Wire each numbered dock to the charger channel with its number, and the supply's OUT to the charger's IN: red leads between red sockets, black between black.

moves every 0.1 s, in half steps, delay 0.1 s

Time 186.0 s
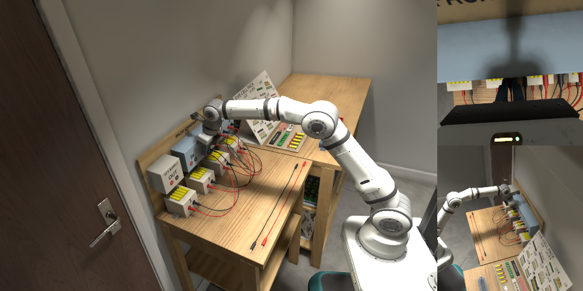C533 R466664485470594518552500585009e566606431

R500498500500500500500
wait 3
R500500500500500500512
hold
hold
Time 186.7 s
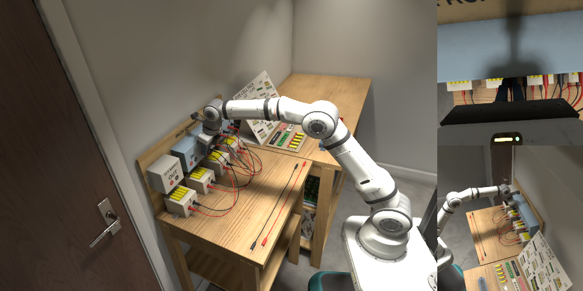C533 R466664485470594518552500585011e566606431

hold
R503498499
R505494497
R508490496
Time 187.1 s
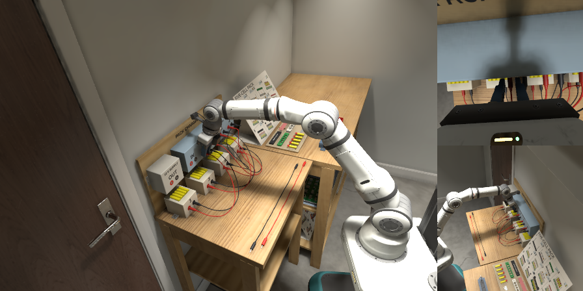C533 R466664485470594518552500585021e566606431

R517484487501496498500
R531480476501490498500
R545484460500480500500
R551494447500472500500
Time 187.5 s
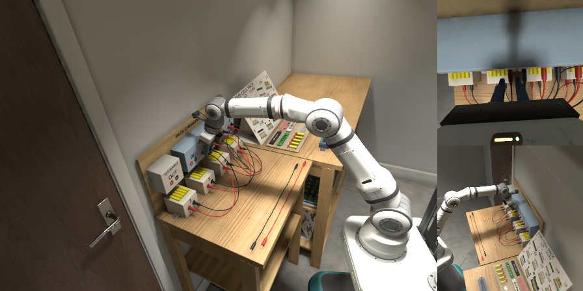C533 R471661481470594517548500588021e572601428

R547508433500466500500
R539518425500462500500
R536526421498460499500
R534528421498462499500
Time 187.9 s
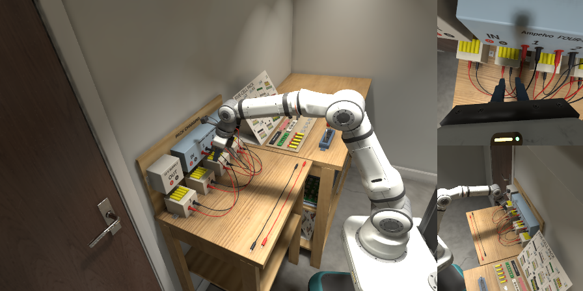C533 R479662469467594510528500596021e581595422

R533528418500462500500
R533528418500460500500
R534528421500460500500
R532530420498462499500
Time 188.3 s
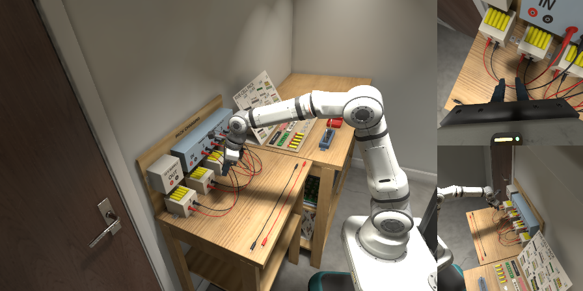C533 R487669450465594499496500600021e591590415

R532528420498462499500
R532528420501460498500
R534528421501460498500
R535528419500462500500
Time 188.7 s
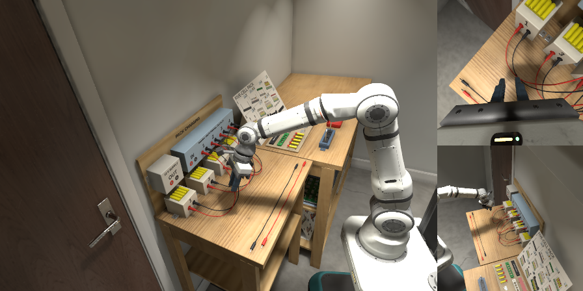C533 R494675434467594490468499595021e596588411

R534530421498462499500
R536528421498460499500
R534528421498460499500
R534530421500462500500
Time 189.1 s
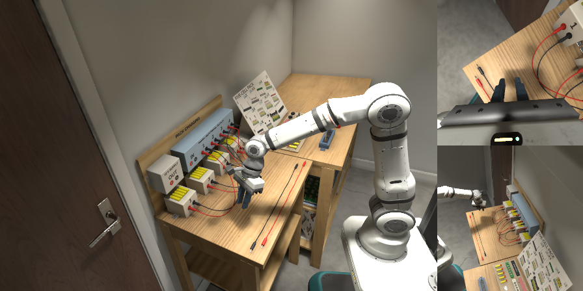C533 R501681417472594481443500582021e600587407

R531536426500462500500
R524542432500462500500
R515546448500466500500
R506546462498472499500
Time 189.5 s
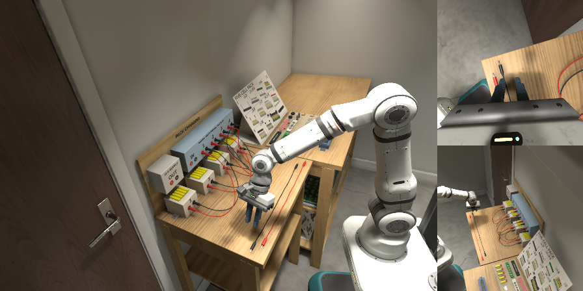C533 R507689402478594474423499563021e598587405

R501538477498480499500
R496526486500488500500
R497514495
R498506499500498500500
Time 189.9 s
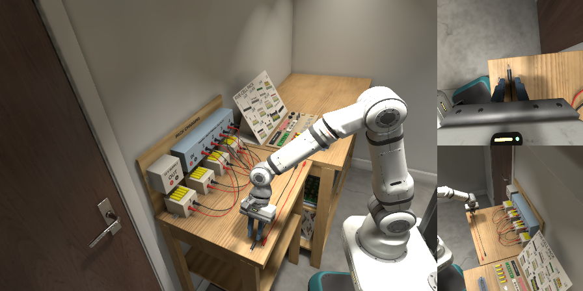C533 R507696397481594471415500553021e594588405

hold
R500498500
hold
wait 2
R499508497
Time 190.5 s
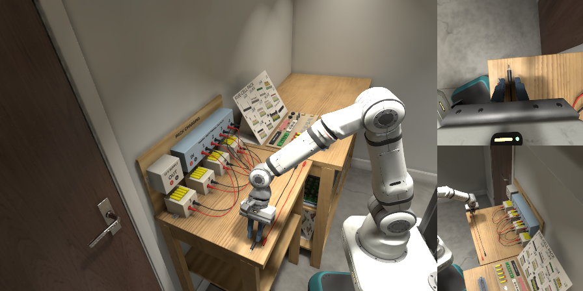C533 R507697397482594471415500553021e593588406

R498518493
R495528490
R495532490
R496526492
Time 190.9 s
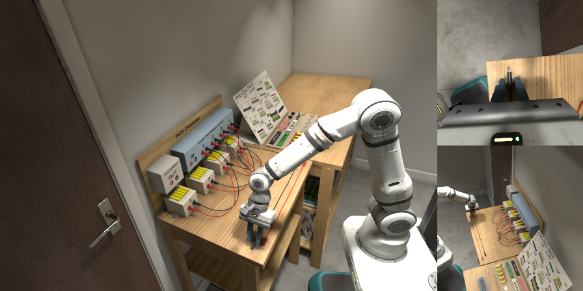C533 R506702395482594471415500553021e589589405

R497516495
hold
hold
R501502498500500500479
hold
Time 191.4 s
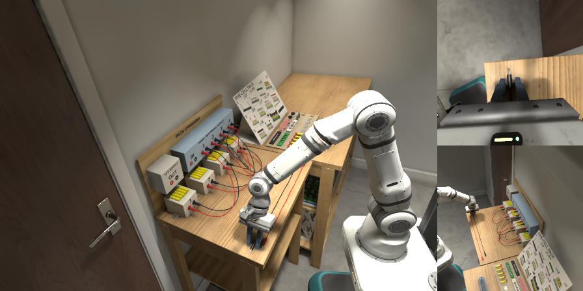C533 R505704395482594471415500552021e588590405

hold
hold
hold
hold
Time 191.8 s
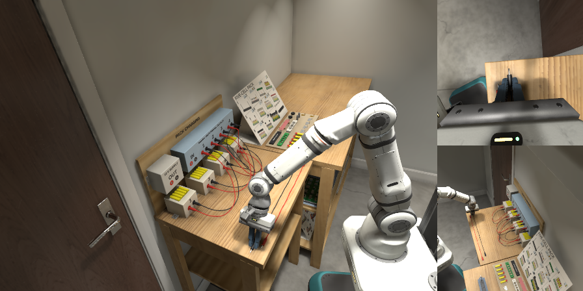C533 R506704395482594471415500552010e588590405

hold
hold
R499496504500502500500
R500486506500504500500
R505466510500508500500
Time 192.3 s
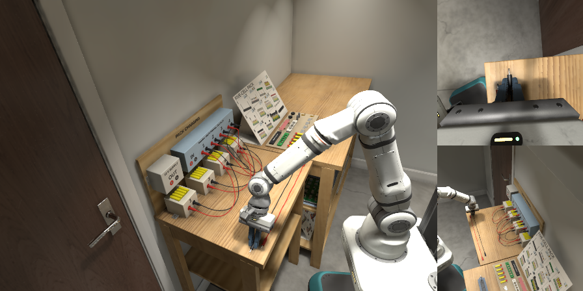C533 R505703395482594471415500553010e588590405

R510450516500514500500
R505436523500524500500
R499430529500532500500
R484436535500538500500
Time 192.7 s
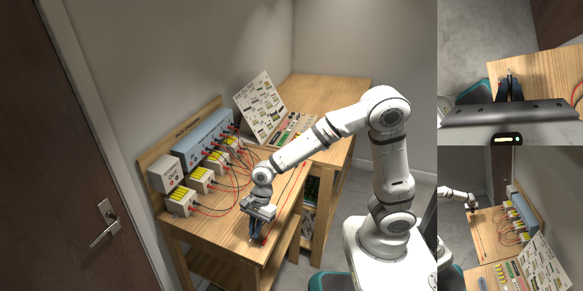C533 R506691400477594474425500566010e599587405

R469446538500540500500
R453458539500540500500
R445464541500540500500
R440468541500540500500
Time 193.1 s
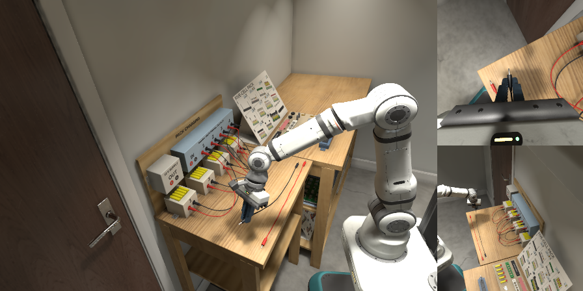C533 R500682407472594481444500583010e600587405

R440470541500540500500
R442468542500540500500
R442468542500540500500
R442468542502540501500
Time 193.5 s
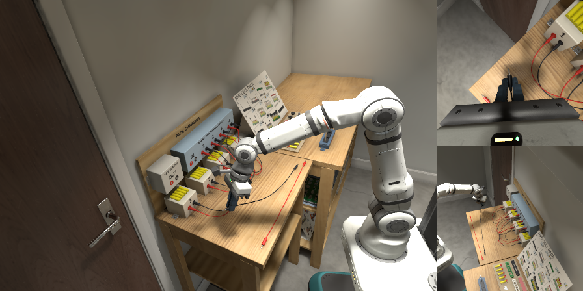C533 R487675416468594490471500596010e593588407

R442468542502540501500
R442468542499540502500
R441468544499540502500
R441470544500540500500
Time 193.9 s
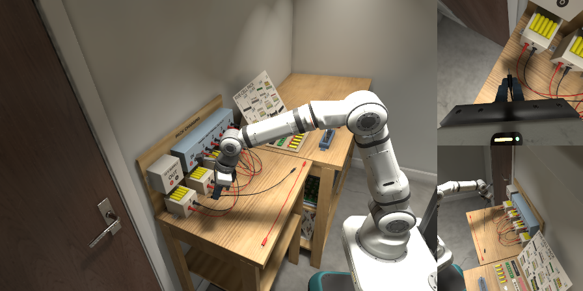C533 R473667426466594501503500600010e583592409

R442468542500540500500
R442470542502540501500
R444474543502540501500
R442488542500538500500
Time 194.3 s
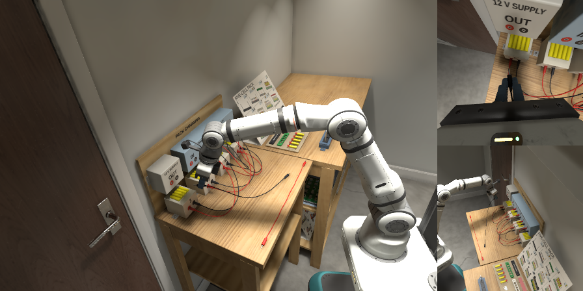C533 R461661435468594511532500595010e571598411

R442500542499536502500
R446512537499528502500
R455516527502520501500
R470514520502510501500
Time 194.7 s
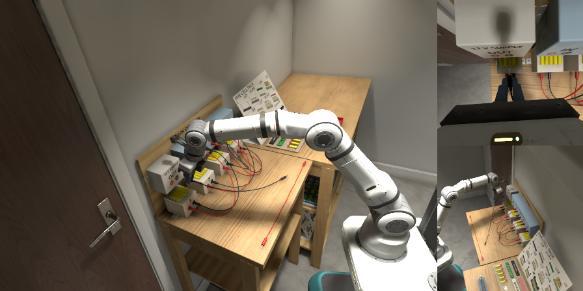C533 R450663443471594517551500586010e559607414

R484508510500504500500
R494502504
hold
hold
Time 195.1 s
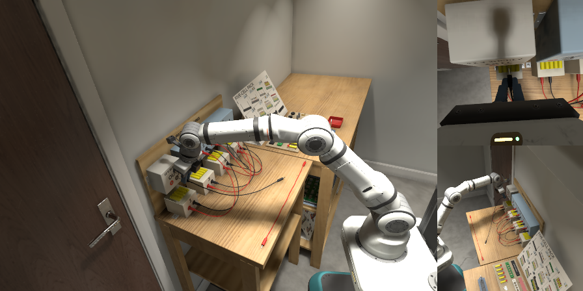C533 R448664444471594518552500585010e556609415

hold
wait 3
R495498503
R489498507
R486500510
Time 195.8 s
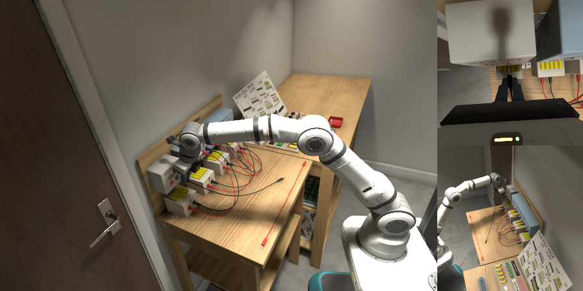C533 R447664444471594518552500585010e555610415

R486500510
R484500510
R482500511
R484500511
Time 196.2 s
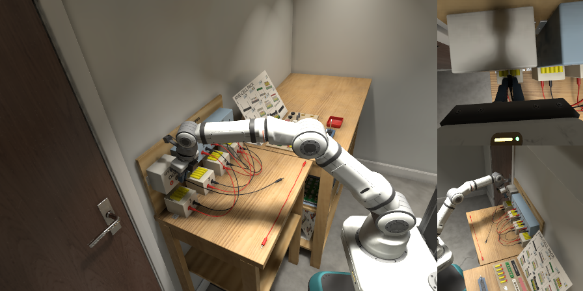C533 R444664446471594518552500585010e552614417

R484500511
R483500513
R484500511
hold
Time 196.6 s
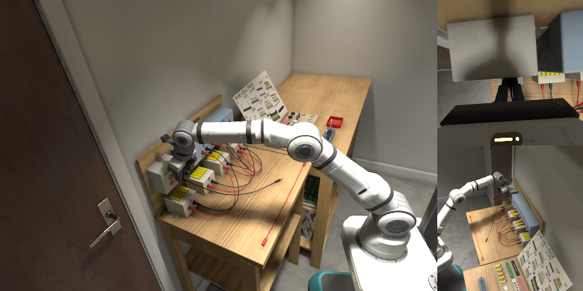C533 R443664447473595517552500585010e549617418

R486500510503500505500
R494500506
R501500503
R502500501
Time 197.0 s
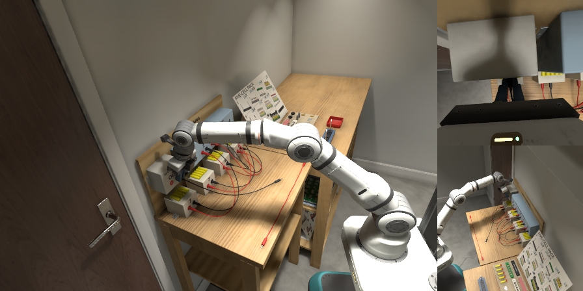C533 R443664447472595517552500585010e550616417

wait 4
R504498501
hold
hold
R502498501500500500500
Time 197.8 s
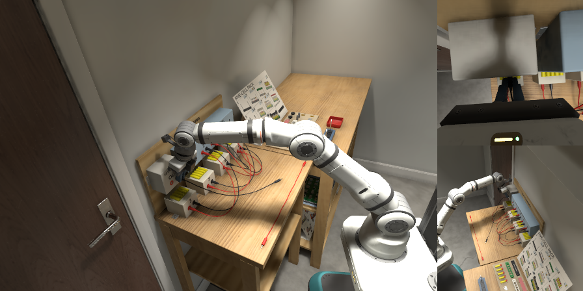C533 R443664447470594517552501585010e552614417

hold
hold
hold
R502498501500500500511
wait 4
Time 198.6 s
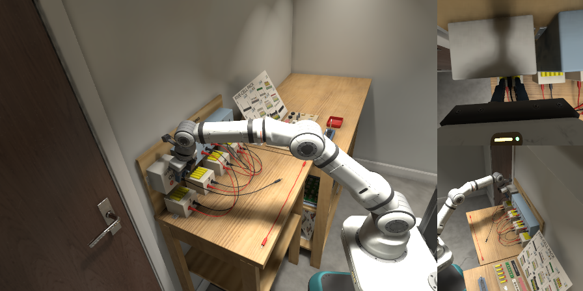C533 R443664447470594517552501585021e552614417

hold
R501498498
R503492499500502500500
R510484495500504500500
R525478489500508500500
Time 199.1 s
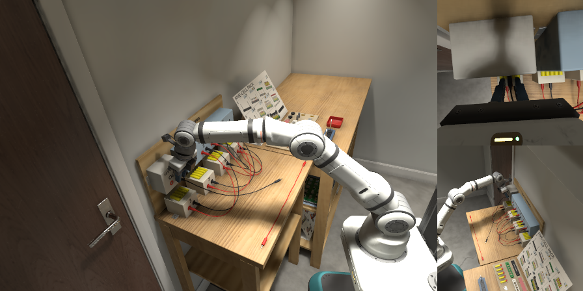C533 R444663447471594518553500585021e552614417

R537478483500514500500
R549486485500524500500
R558496491500532500500
R563506502500536500500
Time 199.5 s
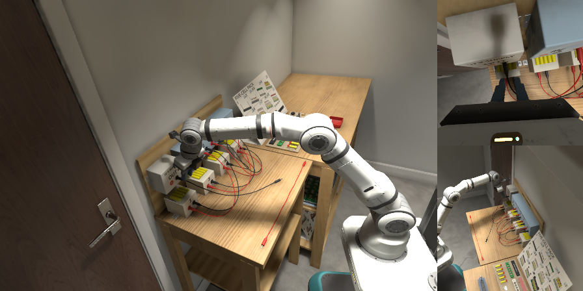C533 R452660444473594521563501577021e558608414

R564514510501536498500
R563520521501538498500
R561520524500538500500
R561520524500538500500
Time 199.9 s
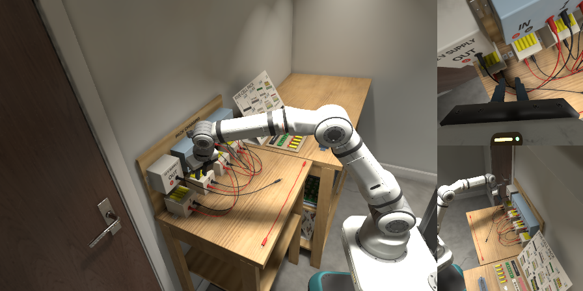C533 R467663447481594529584500555021e569600412

R561520524500538500500
R561522524498540499500
R563520525498540499500
R563520525501538498500
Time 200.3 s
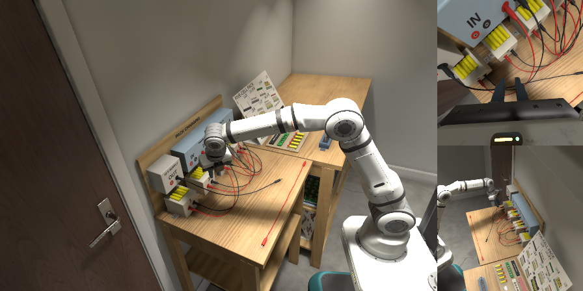C533 R480668452489594532596501529021e575596413

R562520522501538498500
R562522522500538500500
R561522524500538500500
R562520522500538500500
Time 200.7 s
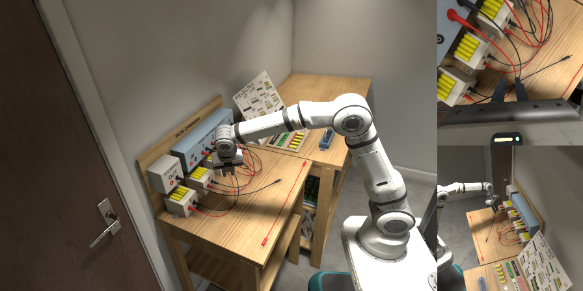C533 R491672457497594534600501505021e579594413

R562520522501538498500
R562520522501538498500
R562522522500538500500
R562520522500540500500
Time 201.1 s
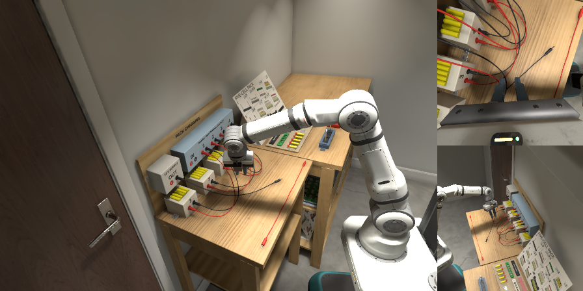C533 R506677462508594533597501474021e585592414

R562520522500540500500
R560522522498538499500
R561522520498538499500
R563520521500538500500
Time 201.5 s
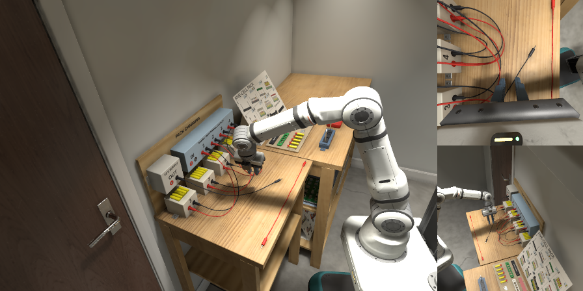C533 R519681466517594529585500448021e588591416

R561520520500538500500
R561522520501538498500
R558524521501538498500
R551532519500538500500
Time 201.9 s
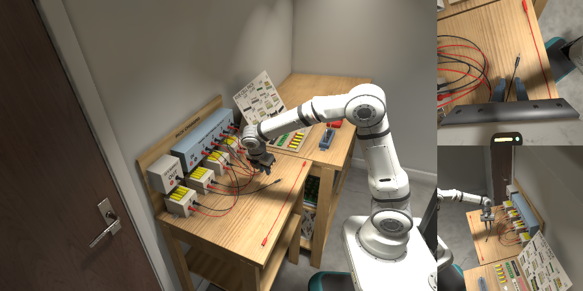C533 R530685470524594524570500429021e590590418

R544538514500536500500
R534542511500532500500
R523538507500524500500
R513530504500516500500
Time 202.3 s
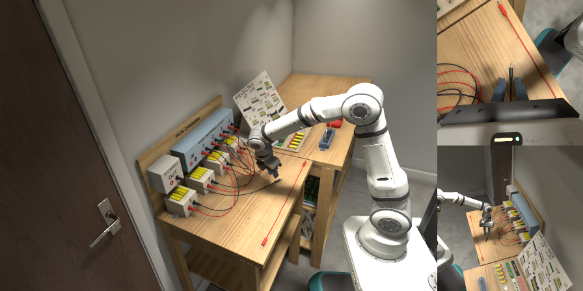C533 R539694473529594517549500413021e590591422

R506518502500510500500
hold
hold
R500500500
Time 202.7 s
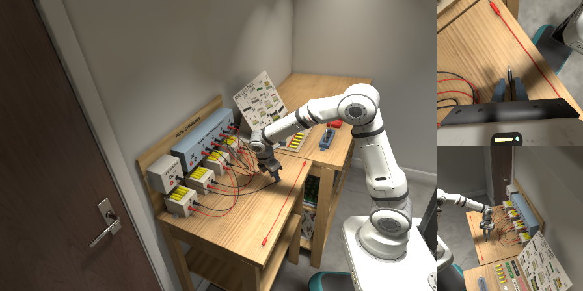C533 R540697473530594515545500411021e589592423

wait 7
R501508503
R505518504
R509528505
R511530504
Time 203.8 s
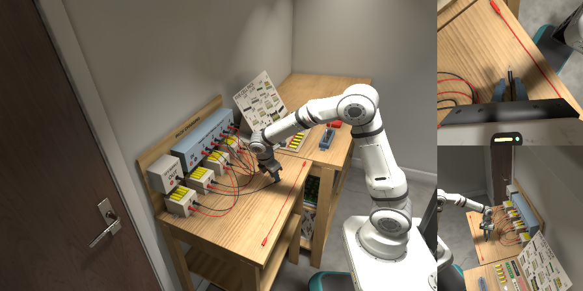C533 R540699474530594515545500411021e588592424

R508526502
R506516502
hold
R502502501
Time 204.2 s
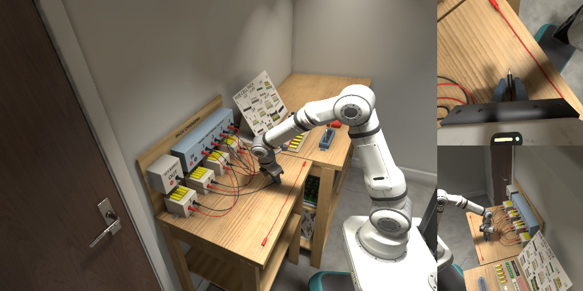C533 R542704474530594515545500411021e587593425

R500502500501502498479
hold
R500502500500500500500
hold
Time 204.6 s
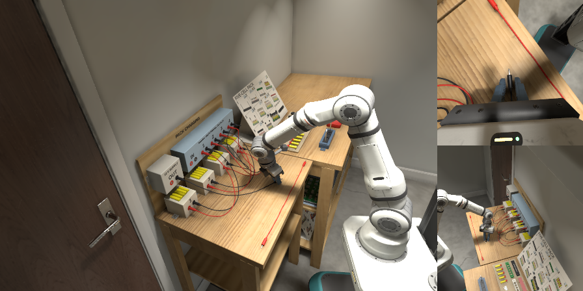C533 R542704475531594515544500410016e586593425

hold
hold
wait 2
R498494499
R496486499500498500500
